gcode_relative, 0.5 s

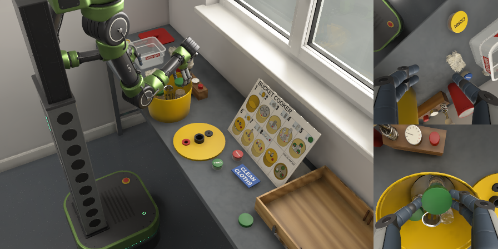R 478 24 964, 0 0 -100, 23 -97 0, 49, tips 0 -33 145, 12 33 146, -12 34 146. L 359 279 917, 34 7 -94, 64 71 28, 65, tips 0 41 145, 12 -40 147, -12 -40 147. Base. Camera -252 -1405 2152, 35 65 -68, 88 -48 -1

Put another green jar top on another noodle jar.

T1 G91 G1 X-1.7 Y-0.6 Z-30.3 A-0.9 B0.5 C0.5 S34.2
T2 G91 G1 X0.0 Y0.0 Z0.0 A0.0 B0.0 C0.0 S65.0
